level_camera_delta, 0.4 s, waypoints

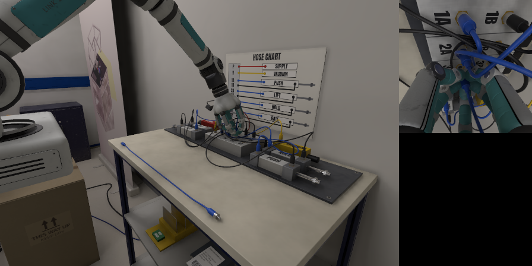R 140 238 768, 39 92 -9, 89 -40 -22, 7, tips 0 -14 144, 11 -3 146, 6 8 144, -7 8 144, -12 -3 146. Base. Camera 324, 0 30 95, 100 1 0

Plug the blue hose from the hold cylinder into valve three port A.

R500507500500500500506t500519487i468511473m482476476r518476476l532510473 B500500500
